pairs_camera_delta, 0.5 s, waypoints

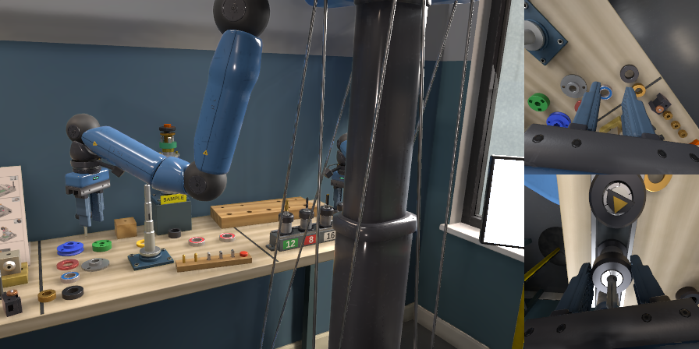R 288 114 1450, -2 97 22, -68 -18 71, 49. L -425 110 1033, -1 97 24, -39 21 -90, 30. Base. Camera 548, 2 -97 -24

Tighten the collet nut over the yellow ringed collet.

R: position x=+1 y=-1 z=+2 rotation rx=-0.7 ry=+59.3 rz=+14.0 grip=-10 | L: position x=+1 y=+0 z=+0 rotation rx=-0.3 ry=-0.2 rz=+0.7 | base forward=+0 left=+0 turn_left=+0.0
